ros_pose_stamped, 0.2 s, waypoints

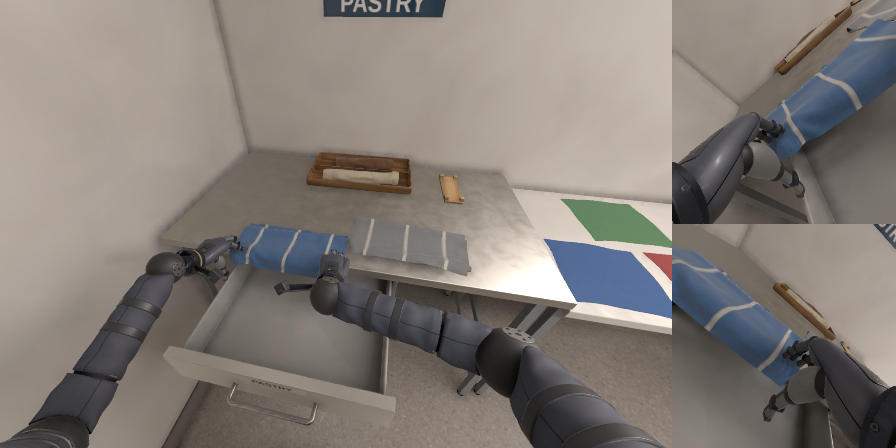R 586 129 859, 32 4 -95, 94 12 32, 84, tips 15 -1 125, 21 95 126, 4 101 125, -13 95 122, -28 96 106. L 585 427 859, 32 -3 -95, -94 9 -32, 85, tips 15 1 125, 21 -98 126, 4 -98 125, -12 -94 121, -27 -92 108. Base. Head 11 40. Camera 132 17 1451, 75 15 -64, 20 -98 0
right_pose: {position: {x: 0.5861, y: 0.1290, z: 0.8594}, orientation: {x: 0.650, y: 0.742, z: 0.124, w: 0.108}}
right_gripper: {position: 0.0842}
right_thumb: {thumb_x: 0.0154, thumb_y: -0.0009, thumb_z: 0.1248}
right_index: {index_x: 0.0206, index_y: 0.0953, index_z: 0.1256}
right_middle: {middle_x: 0.0044, middle_y: 0.1012, middle_z: 0.1254}
right_ring: {ring_x: -0.0127, ring_y: 0.0951, ring_z: 0.1215}
right_little: {little_x: -0.0277, little_y: 0.0958, little_z: 0.1065}
left_pose: {position: {x: 0.5849, y: 0.4265, z: 0.8591}, orientation: {x: -0.665, y: 0.729, z: -0.120, w: 0.112}}
left_gripper: {position: 0.0846}
left_thumb: {thumb_x: 0.0150, thumb_y: 0.0012, thumb_z: 0.1247}
left_index: {index_x: 0.0207, index_y: -0.0984, index_z: 0.1265}
left_middle: {middle_x: 0.0039, middle_y: -0.0984, middle_z: 0.1249}
left_ring: {ring_x: -0.0122, ring_y: -0.0945, ring_z: 0.1215}
left_little: {little_x: -0.0272, little_y: -0.0920, little_z: 0.1082}
base: {forward: 0.0000, left: 0.0000, turn_left: 0.000}
head: {pan: 0.200, tilt: 0.699}

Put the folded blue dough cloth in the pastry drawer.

right_pose: {position: {x: 0.5881, y: 0.1294, z: 0.8614}, orientation: {x: 0.649, y: 0.741, z: 0.133, w: 0.115}}
right_gripper: {position: 0.0777}
right_thumb: {thumb_x: 0.0154, thumb_y: 0.0026, thumb_z: 0.1245}
right_index: {index_x: 0.0206, index_y: 0.0882, index_z: 0.1254}
right_middle: {middle_x: 0.0044, middle_y: 0.1039, middle_z: 0.1253}
right_ring: {ring_x: -0.0127, ring_y: 0.0903, ring_z: 0.1215}
right_little: {little_x: -0.0278, little_y: 0.0901, little_z: 0.1088}
left_pose: {position: {x: 0.5849, y: 0.4265, z: 0.8611}, orientation: {x: -0.664, y: 0.728, z: -0.127, w: 0.118}}
left_gripper: {position: 0.0771}
left_thumb: {thumb_x: 0.0150, thumb_y: -0.0030, thumb_z: 0.1242}
left_index: {index_x: 0.0207, index_y: -0.1035, index_z: 0.1249}
left_middle: {middle_x: 0.0040, middle_y: -0.0891, middle_z: 0.1255}
left_ring: {ring_x: -0.0122, ring_y: -0.0896, ring_z: 0.1215}
left_little: {little_x: -0.0272, little_y: -0.0897, little_z: 0.1095}
base: {forward: 0.0002, left: 0.0000, turn_left: 0.001}
head: {pan: 0.198, tilt: 0.700}
